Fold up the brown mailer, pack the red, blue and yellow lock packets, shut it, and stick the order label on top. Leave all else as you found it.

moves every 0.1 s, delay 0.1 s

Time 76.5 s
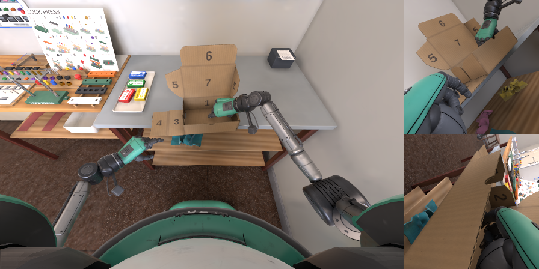C557 R519620354496587549400499494049t514503624i515591625m506543574r490541567l479539559e582591262 L451629314544577546447564444049t515497624i515409625m506456574r490460566l478461560e418589200 E500552

L495532512507498494500
L496520520504499497500
Rt505506500 L496509526501500499500
L496504526
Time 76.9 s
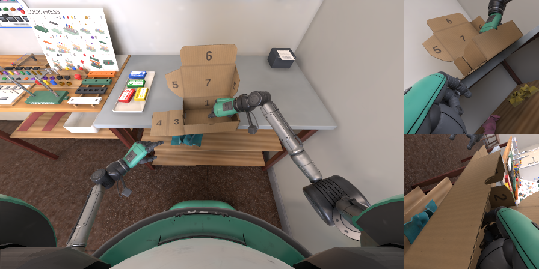C557 R519620354496587549400499494049t514503624i515591625m506543574r490541567l479539559e582591262 L449640320548569554454572449049t515497624i515410625m506456574r490460566l478461560e428596207 E500552

L497501519
hold
L500500503
hold
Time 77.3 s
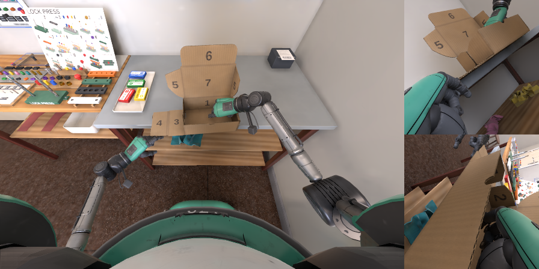C557 R519620354496587549400498494049t514503624i515591625m506543574r490541567l479539559e582591262 L448640326549569554454572449049t515497624i515409625m506456574r490460566l478461560e427597214 E500552

hold
L500491501
L499478501499500501500
L499466502497500503500
Rt505506501 L500459503495501504500e471487491
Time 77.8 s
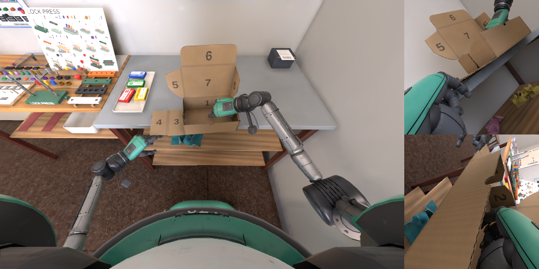C557 R519620354496587549400498494049t514503624i515591625m506543574r490541567l479539559e582591262 L447636326548570553453572448049t515497624i515410626m506456574r490460566l478461560e426597212 E500552

L505455506492503507500
L510455508489505511500
L516457510487505513500i500498499
Rt504507501 L521460510486504513500
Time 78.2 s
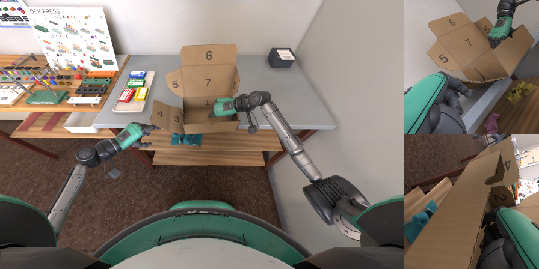C557 R519620354496587549400499494049t514503624i515591625m506543574r490541567l479539559e583591262 L449618327542579544444561444048t515497624i515411626m506456574r490460566l478461560e410589212 E500552

L528465510486500512500e472485538
L534470510486495511500i500498500e491498541
L539476513485488509500e511512545
L541482517484480508500e529522551
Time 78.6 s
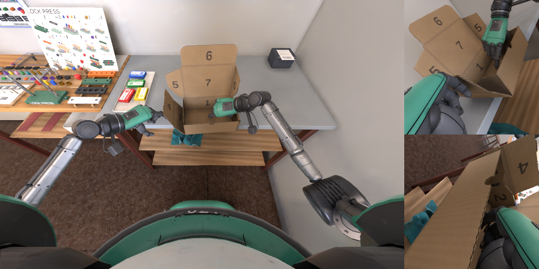C557 R519620354496587549400499494049t514503625i515591625m506543574r490541567l479539559e583591262 L460604329528592527435539435049t515497624i515409625m506456574r490460566l478461560e397583227 E500552

L537490514490474501500
L530499506500471492500
L524506499507470487500
L522508497510470485500
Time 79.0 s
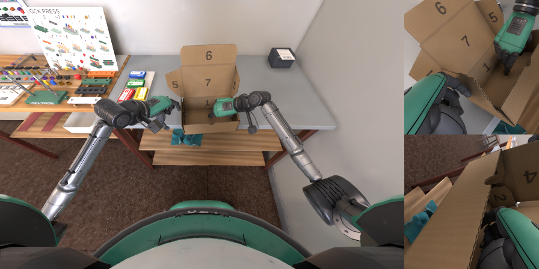C557 R519620354496587549400499494049t514503625i515591625m506543574r490541567l479539559e582591262 L475600333521595524465530411049t515497624i515409625m506456574r490460566l478461560e416595233 E500552

L520509499510471486500
L519509501509474487500e557510458
L517508506507482494500e535504483
L515506512503493504500i502499501e511503510
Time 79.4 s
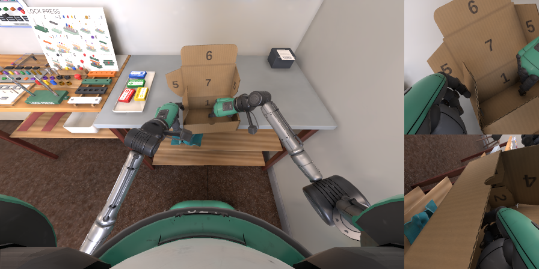C557 R519620354496587549400499494049t514503625i515591625m506543574r490541567l479539559e582591262 L482601333525586544504544410049t515497624i514409625m506456574r490460566l478461560e434600220 E500552

Rt505506500 L513506514500501513500e493503531
L513508512498504519500i503501501e486501538
L515513510494502521500e494500540
L517518508490497520500i503501500e506499543
